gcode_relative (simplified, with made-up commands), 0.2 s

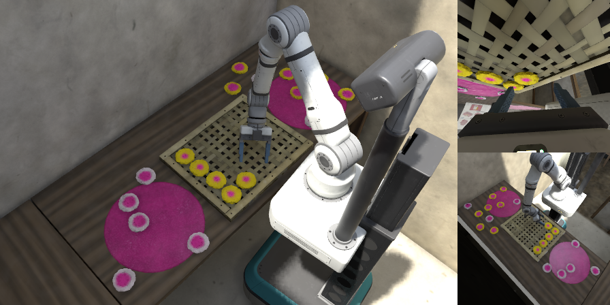R 335 37 82, -37 57 -74, -77 -63 -10, 83. Base. Camera -155 822 1360, 36 -47 -80, -79 -62 1

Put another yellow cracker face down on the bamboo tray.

G91 G1 X6.8 Y-40.9 Z6.7 A-5.0 B-5.9 C-2.2 S89.6
